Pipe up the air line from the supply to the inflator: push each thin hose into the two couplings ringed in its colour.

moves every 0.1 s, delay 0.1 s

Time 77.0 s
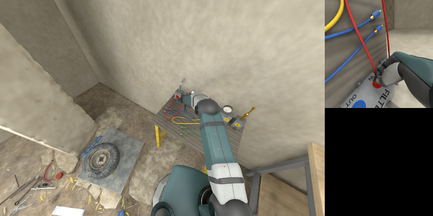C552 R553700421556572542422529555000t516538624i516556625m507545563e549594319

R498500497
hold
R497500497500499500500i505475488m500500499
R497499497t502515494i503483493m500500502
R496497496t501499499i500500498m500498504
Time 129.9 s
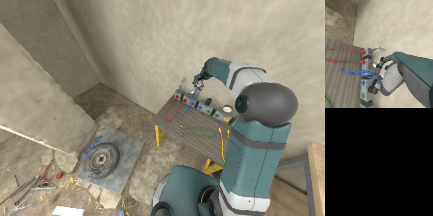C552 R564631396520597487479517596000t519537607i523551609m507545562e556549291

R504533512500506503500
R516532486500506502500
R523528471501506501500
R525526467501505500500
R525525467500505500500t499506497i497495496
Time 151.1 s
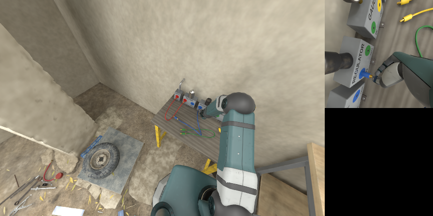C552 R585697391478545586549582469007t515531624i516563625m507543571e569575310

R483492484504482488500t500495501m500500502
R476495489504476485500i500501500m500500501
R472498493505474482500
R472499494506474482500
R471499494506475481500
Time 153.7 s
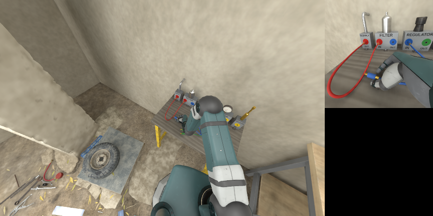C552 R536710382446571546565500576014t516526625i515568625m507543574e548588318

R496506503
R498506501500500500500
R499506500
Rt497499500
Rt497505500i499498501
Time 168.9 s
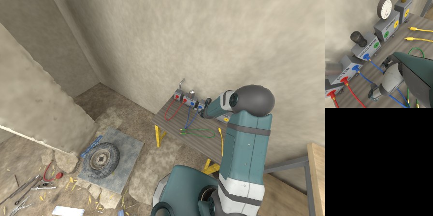C552 R576680379455559567580560501030t516515609i516577608m506544574e566557298

R529498476496476479500t501510499i501490500
R529498477495477479500t501508500i501495500
R529497477495477479500t500499499i500499499
R528499476494476478500t500500498i501495497m500500498
R528500477494476478500t500500499i500498500m500500501
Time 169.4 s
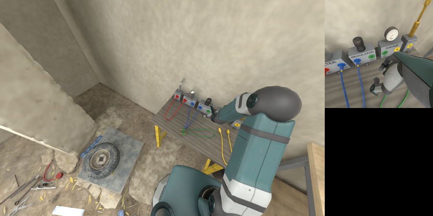C552 R591680366458581542589528535015t517525606i517568607m506544574e573553292

R527505477493477479500t500502500m500500501
R527516477493479480500i500498500m500500501
R526527477493480481500t500507498i501492497m500500497
R523539479494485485500t500501500i500501500m499500500
R519545483495490490500m500500501
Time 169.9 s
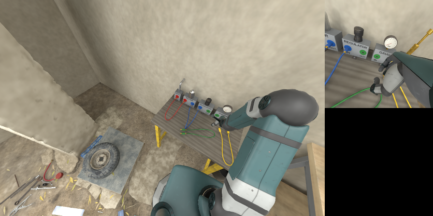C552 R605689353479596518575504566008t517530605i518561606m506543573e582558293

R514542487497494493500
R511533491498496495500t500499501
R506518494499498497500
R503506497
hold
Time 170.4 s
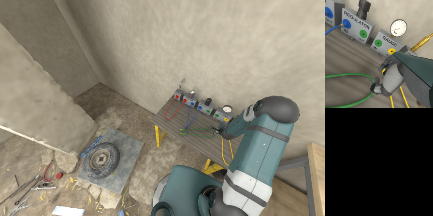C552 R611705347487599512569500572012t517528606i518566607m506543574e588569299

R500500500
R499501501
R496508503500499500500
R494515504500498500500
R494519505
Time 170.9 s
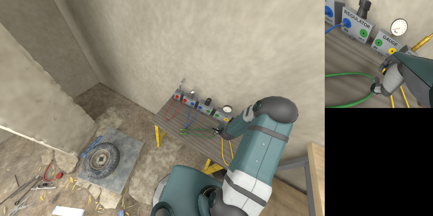C552 R610707348487599512568500573012t517528607i518566607m506543574e589572301

R495517504500499500500
R496514503500499500500
R497512502500499500500
R498507501
hold
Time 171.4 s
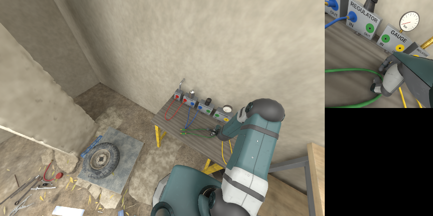C552 R608715350487599511567500574011t517528606i518566607m506543574e589577304

R500503501
hold
Rt501504501i500496501
hold
Ri501496501
Ri500495500
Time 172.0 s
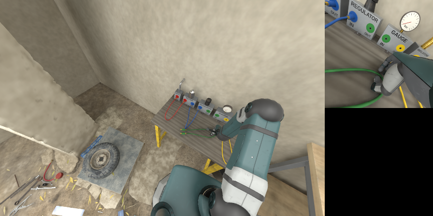C552 R608715350487599511567500574007t517531606i518563608m506543574e589577304

Rt500502500i500495500
Ri500495500
Rt500497501i501496501
Ri501496501
Rt500497501i500496501
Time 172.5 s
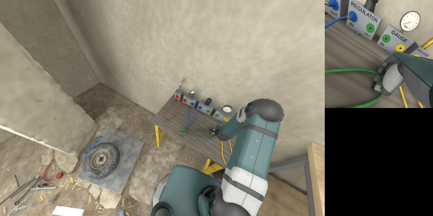C552 R608715350487599512567500574003t518532606i519556607m506543574e589577304

Ri500496501
Ri500496500
Ri501496500
Ri501496500
Ri501496500
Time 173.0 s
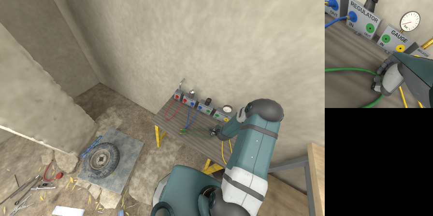C552 R608715350487599511567500574001t518531606i520551607m506543574e589577304

Rt500500501i499500500
Rt500504500i500498499m500500498
Rt501506498i501495497m500500497
R499503499t500507498i501494496m500500497
Rt500506498i500493496m500500497
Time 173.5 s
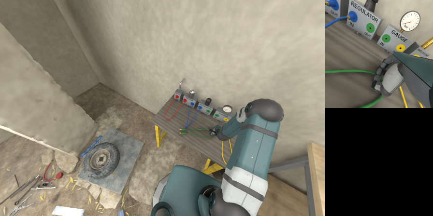C552 R608715350487599511567500574000t519534606i523550607m506544572e589577304

Rt500506497m500500497
Rm500500497
Ri498492495m500500497
Rm500500497
R501503499t500506497m500500497
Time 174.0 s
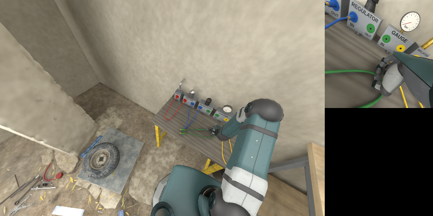C552 R608715350487598512567500574000t518535606i521551608m506544567e589577304

R501501499m500500497
R501498499m500500497
R500494500m500501498
R500490500
R499489500t500504498i500493496m500501499
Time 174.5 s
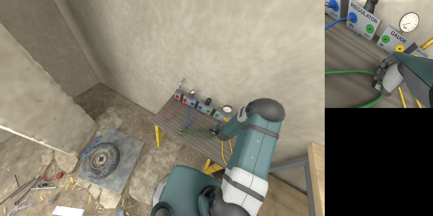C552 R608712350487599511567500574000t518535606i520550608m506544563e589575303

R500490500t500502499i500495497
R500491500m500500501
R500493500t500503498
Rm500500502
R500499500
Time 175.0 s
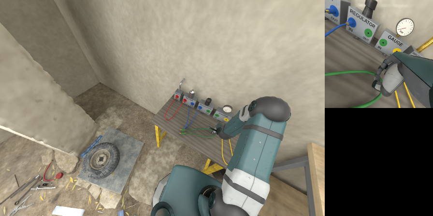C552 R608708350487599511567500574000t518535607i520550608m506545564e588572301

hold
hold
R496488501500499500500
R491475503499498501500
R487463504
R485456505499498502500
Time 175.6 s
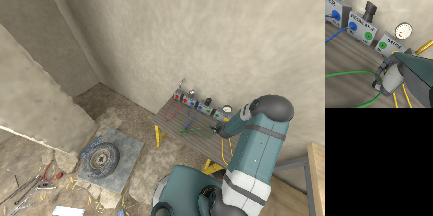C552 R606702351486599510566501575000t518535606i520550608m506545565e584564297

R483452506498498503500
R481452507498499503500i501494496
R480453507499499504500t500504498
R479454507499500504500t500503498m500500499
R479454507498501505500
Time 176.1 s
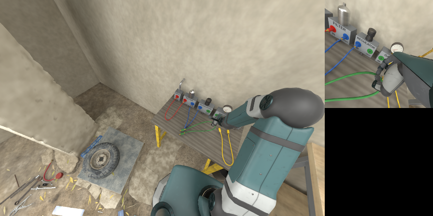C552 R596677353481598508564506577000t518535607i521550608m506545565e572546283

R479454508498501505500t500504498
R481453508499501504500t500505497i500493495m500500499
R483452506499501504500t500504498i500494496
R485451505499502504500t500505497i500493495
R487452505499502504500t500506497m500500499
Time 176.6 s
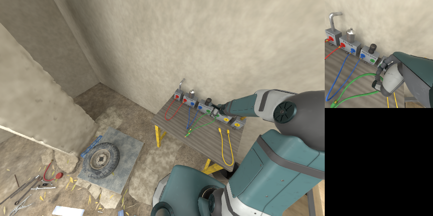C552 R587652357474596507565513575000t518534607i521550608m506545563e563536268

R489459504500502503500t500507496i499492494
R491468503500502502500t500508496i499491494
R494482502
Ri500491494
R499500501500500500500
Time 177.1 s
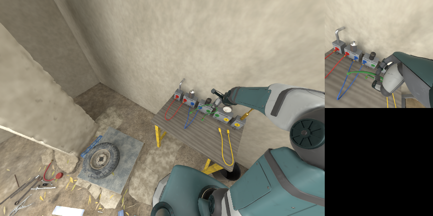C552 R583635358470595507566515573000t518534607i521550608m506545563e559533261

hold
hold
hold
hold
hold
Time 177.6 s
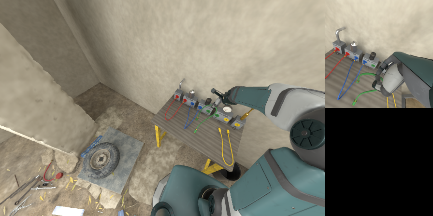C552 R583636358470595507566515573000t517534607i520550608m506545563e559533261

R501499501500501501500
R509499505500506503500
R518500510500511505500
R527501515500517507500
R533501517501521509500
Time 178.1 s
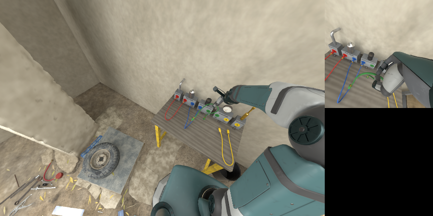C552 R587635361466594510573519565000t517534607i520550608m506545563e562535265

R536504514501522509500
R537509509501520508500
R532518498501515505500
R527525488501510502500
R522528479501507500500
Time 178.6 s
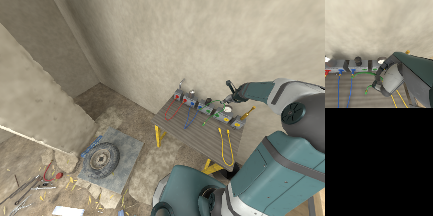C552 R604641365460588524588529538000t517534607i520550608m506545563e569539272

R519528475501506500500t501506497i502493495
R517527471500506500500t501504498i501495497
R516526467500506500500m500500501
R515526463500506499500m500500502
R514526462500506499500i501494496
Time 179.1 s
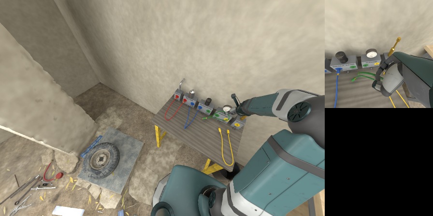C552 R613655351463588530591529528000t518534607i520550608m506545563e574540271

R514527463499506499500t500504498
R513529464499505499500t500505497
R511532465499505499500t500506497i500493495m500500499
R510533466499505500500t500505497
R510534467499506500500t500506497
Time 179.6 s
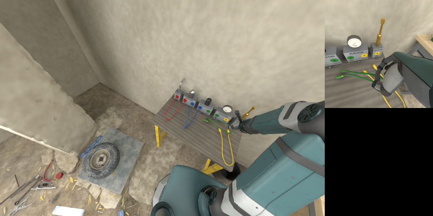C552 R619671333467589532594528519000t518534607i520550608m506545564e581543272

R509534468499505499500t500505498i501494496m500500499
R508536471499504499500t500504498i501495496
R507538475499504499500i501494496m500500501
R506540478499504499500m500500501
R505539480
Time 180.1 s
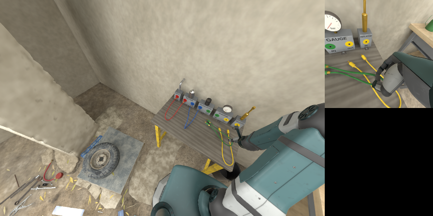C552 R623690318471589534596527510000t518534607i519550608m506545563e594553278

R504537483499502499500m500500501
R503535486
R503529490
R502521493500501499500m500500501
R501511496
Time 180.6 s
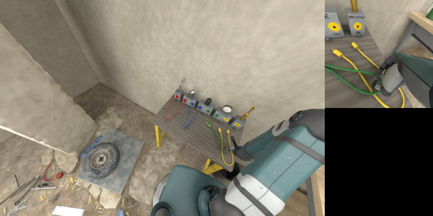C552 R624708311473590533596526507000t518535607i519550609m507545564e605567283

hold
R501500499
hold
hold
hold
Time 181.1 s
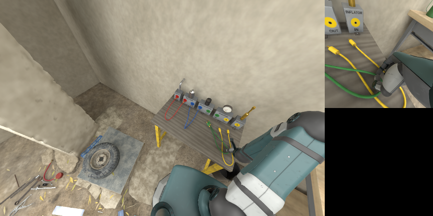C552 R625710310473590534596526507000t518535607i519550609m507545565e606568283

R498489503500499500500
R496476506500498500500
R493465508500497500500
R491459511500496500500
R488456515500495500500
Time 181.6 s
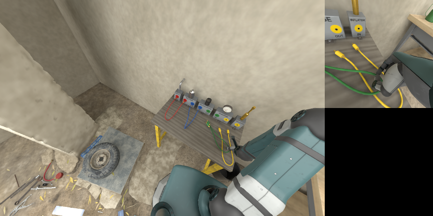C552 R623699313472590533596526510000t518535607i519550609m507545565e597556279

R484456520500493501500
R481457523500493501500
R479458525500492501500t500505497m500500499
R478459526500492501500i502493495
R478459527500492500500t501506497i502492494m500500498
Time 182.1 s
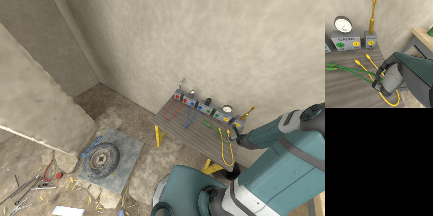C552 R614676323468590529594526522000t518535607i519550609m507545565e579541270

R477461527500492500500t501507497
R477464528500492501500t501508496i502491493
R476469528500493501500
R476472528501493501500
R476474527501493501500
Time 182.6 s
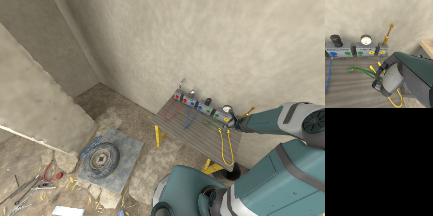C552 R603657337463590525590527534000t518535606i520550608m507545563e567535263

R477475527501494501500
R484480528501495501500
R493488529
R506500528501501501500
R516510525501504502500
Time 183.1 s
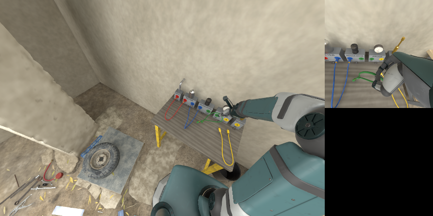C552 R597647351461589523587528542000t518535606i520550608m507545563e566536266

R522514522501505501500
R523515520501505501500t500507497i501492494
R524516519501505501500i502491494
R525517515501506501500i501492494
R524520502501506501500t500506497i501492495
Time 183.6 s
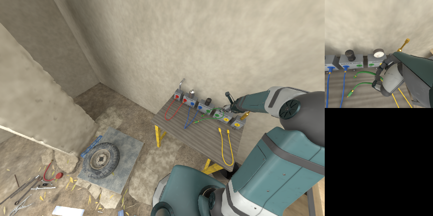C552 R608655362461588527589530534000t518535607i520550608m507545563e574544278

R521523488501506500500t500505497i501493495
R519524478501505500500t500504498i501494496
R517524474500505499500
R513525467500505499500m500500501
R510525460500505499500m500500502
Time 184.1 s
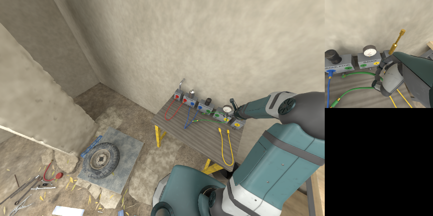C552 R618667354463588531592529525000t518535607i521550609m507544563e580547279

R508523457499506499500
R507523457499506500500
R507524457499506499500t500505497i500493495m500500499
R507526457499506499500t500506497
R506530461499506499500t500507497i501492494
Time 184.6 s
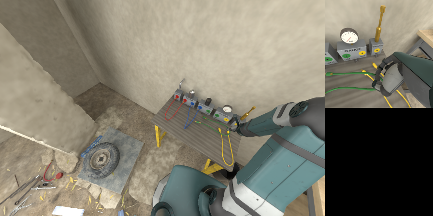C552 R621680332468588534595528516000t518535607i520550609m507544564e587548277

R506534466499506500500i502491494m500501499
R505537469499506500500i502492494
R504537471500505500500t500504498i501494496
R504536475500504499500
R504535481500504500500m500499501
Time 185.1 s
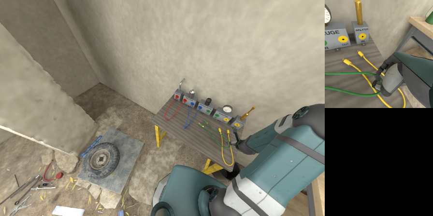C552 R623699316472589537596528506000t518535607i519550609m507545563e600560281

R503529487500503500500
R502522491500502500500m500499502
R501512494
hold
hold
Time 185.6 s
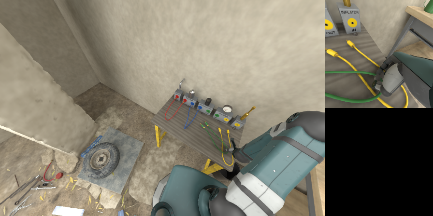C552 R624710311473589538596528502000t518535607i519550609m507544565e606569284

hold
hold
Rt500503498i501495496
Rt500499499i500502498m500500502
Rt499491502i498515500m500498504
Rt499487501i497523500m500499507
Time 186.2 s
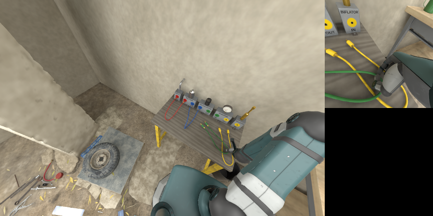C552 R624710311473589537596528502001t518532606i519554607m507544567e606569284

Rt499487500i498521500m500501505
Ri499512499m500501505
hold
hold
hold
hold
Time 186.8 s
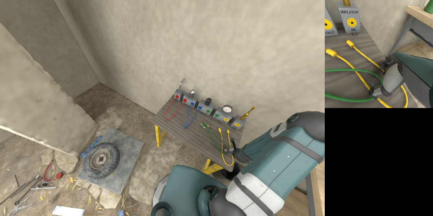C552 R624710311473589537596528502024t517520606i517575607m507544574e606569284

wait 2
R499499500
R499493501500498498500
R499486502500495496500
R498479505500492494500
R495475510499488493500
R488476524499482491500
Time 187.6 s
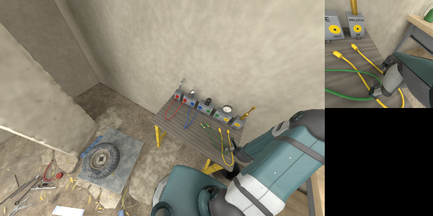C552 R623702313476591534597521513024t517520606i517575607m507544574e601562282

R480480539500478490500
R475483549500475489500
R474484550500475489500
R477487544501479491500
R481490534501485493500
